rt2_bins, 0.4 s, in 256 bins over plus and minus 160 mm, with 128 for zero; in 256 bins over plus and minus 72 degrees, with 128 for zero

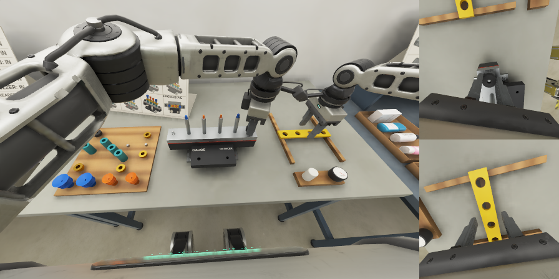R 447 -387 38, 0 0 -100, 100 0 0, 54. L 413 -153 95, 0 0 -100, -93 37 0, 27. Base. Head -3 52. Camera 115 -4 425, 61 -3 -79, -5 -100 0

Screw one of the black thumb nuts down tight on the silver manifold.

0 128 128 128 128 128 128 130 129 128 128 128 128 44 211 128 128 128 128 128
